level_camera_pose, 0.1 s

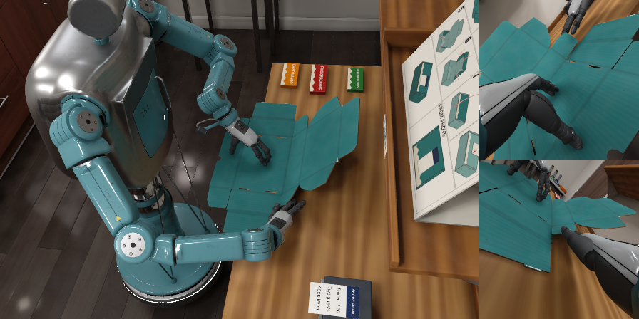R 13 1123 676, 11 98 15, 53 -19 83, 30, tips 56 104 74, 27 143 97, 4 154 102. L -79 1102 955, 2 100 -1, -89 2 45, 96, tips 15 12 123, 21 -106 124, 4 -107 125. Base. Camera 1977, -7 76 65, 100 10 0
R503781419511598515553481583030t500500500i500500500m500500500 L480775489502600499411502545096t500500500i500500500m500500500 B500500500

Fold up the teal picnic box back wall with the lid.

R495781422509598515547482586030i500500499 L480777489500600500411500545096i500501500m501501501
